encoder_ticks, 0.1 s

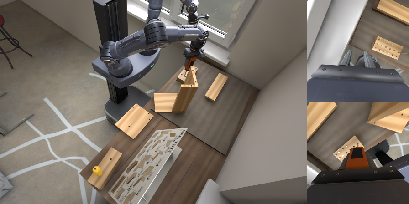R joints -28 56 31 78 -40 74 100, 412 138 203, 0 0 -100, -50 -87 0, 42. L joints 39 -13 9 131 -20 32 1, 310 383 216, 33 12 -94, 35 -94 0, 38. Torso joints 588. Base. Camera 653 -681 970, -26 47 -84, 79 60 9
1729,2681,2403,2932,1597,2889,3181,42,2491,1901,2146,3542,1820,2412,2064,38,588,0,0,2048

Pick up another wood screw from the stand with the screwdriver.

1728,2680,2403,2928,1598,2894,3179,32,2491,1901,2146,3542,1820,2412,2064,38,588,0,0,2048
